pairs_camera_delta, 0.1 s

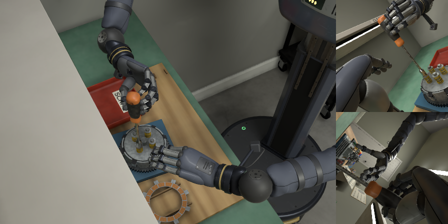R -83 -13 1022, -16 80 -57, 99 13 -9, 26, tips 16 27 124, 22 68 125, 4 69 126, -13 69 122, -28 61 108. L 14 131 1044, -56 23 80, 71 62 32, 96, tips 15 12 123, 21 -106 124, 4 -106 125, -13 -107 122, -28 -104 102. Base. Camera 1117, 0 -57 -82

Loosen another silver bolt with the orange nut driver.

R: position x=+1 y=-1 z=+1 rotation rx=+0.5 ry=+0.1 rz=+0.0 grip=-15 thumb thumb_x=+4 thumb_y=+40 thumb_z=-18 index index_x=-2 index_y=-25 index_z=-10 middle middle_x=+0 middle_y=-15 middle_z=-7 ring ring_x=+1 ring_y=-9 ring_z=-3 little little_x=-1 little_y=+3 little_z=+1 | L: position x=+1 y=-1 z=+0 | base forward=+0 left=+0 turn_left=+0.0
